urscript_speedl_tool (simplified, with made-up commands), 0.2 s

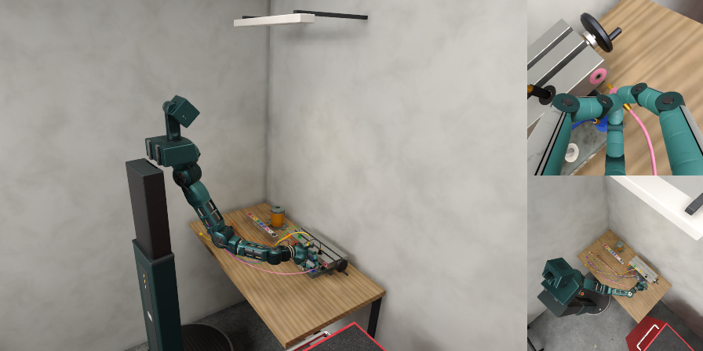R 277 996 1327, 80 60 8, -40 62 -67, 0, tips 0 1 144, 10 5 150, -10 6 150. Base. Camera 1940, 1 37 93, 100 -2 0

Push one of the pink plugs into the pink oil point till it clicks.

speedl(in_tool([-0.006, -0.019, 0.028, 0.00, -0.01, -0.01]), a=5)
rq_move(185)
set_thumb([0.000, 0.000, 0.000])
set_index([0.000, 0.000, 0.000])
set_middle([0.000, 0.000, 0.000])
set_base([0.000, 0.000, 0.00])
